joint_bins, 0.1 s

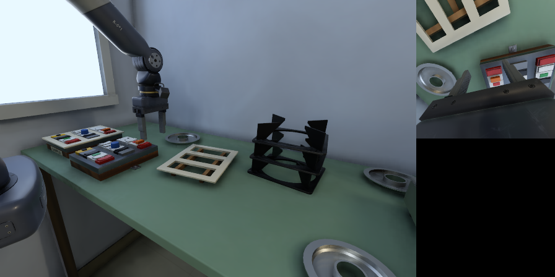R joints -9 36 95 0 49 80, 479 66 893, 0 1 -100, -95 -32 0, 75. Torso joints 490. Base. Camera 198 -523 1085, 63 71 -32, 75 -66 1

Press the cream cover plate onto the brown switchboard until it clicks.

138 132 119 128 133 114 255 128 128 128 128
